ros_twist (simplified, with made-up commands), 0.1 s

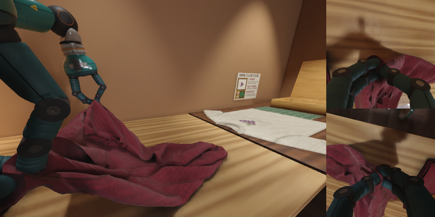R 274 121 225, 24 -2 -97, -61 78 -17, 0, tips 0 -9 146, 12 7 148, -12 8 147. L 586 246 222, 11 -18 -98, 37 -90 21, 0, tips 0 6 142, 12 -9 145, -12 -7 145. Base. Head 0 14. Camera 201 0 288, 97 0 -24, 0 -100 0

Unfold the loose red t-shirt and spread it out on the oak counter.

right_twist: {linear: {x: 0.000, y: 0.000, z: 0.000}, angular: {x: 0.00, y: 0.00, z: 0.00}}
right_gripper: {position: 0.000}
right_thumb: {thumb_x: 0.000, thumb_y: 0.000, thumb_z: 0.000}
right_index: {index_x: 0.000, index_y: 0.000, index_z: 0.000}
right_middle: {middle_x: 0.000, middle_y: 0.000, middle_z: 0.000}
left_twist: {linear: {x: 0.000, y: 0.000, z: 0.000}, angular: {x: 0.00, y: 0.00, z: 0.00}}
left_gripper: {position: 0.000}
left_thumb: {thumb_x: 0.000, thumb_y: 0.000, thumb_z: 0.000}
left_index: {index_x: 0.000, index_y: 0.000, index_z: 0.000}
left_middle: {middle_x: 0.000, middle_y: 0.000, middle_z: 0.000}
cmd_vel: {linear: {x: 0.000, y: 0.000}, angular: {z: 0.00}}
head: {pan: 0.00, tilt: 0.00}
